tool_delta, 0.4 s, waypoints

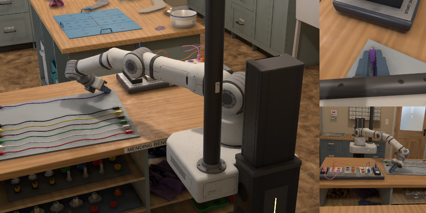R -261 914 2055, 50 66 56, 74 0 -67, 12. Base. Camera 937, -1 44 90, 100 2 0

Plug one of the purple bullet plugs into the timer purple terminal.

R506501496499499500488
